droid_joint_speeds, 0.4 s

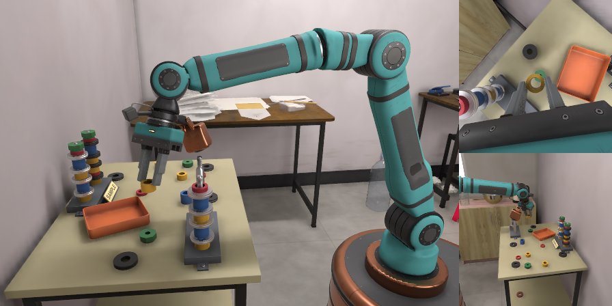R joints -15 18 82 18 64 129, 856 282 157, 21 35 -91, 87 -50 1, 33. Camera 668 1002 489, 1 -94 -35, -100 0 -1

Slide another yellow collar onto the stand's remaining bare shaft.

[0.04, -0.30, 0.13, -0.01, 0.17, 0.02, 0.79]
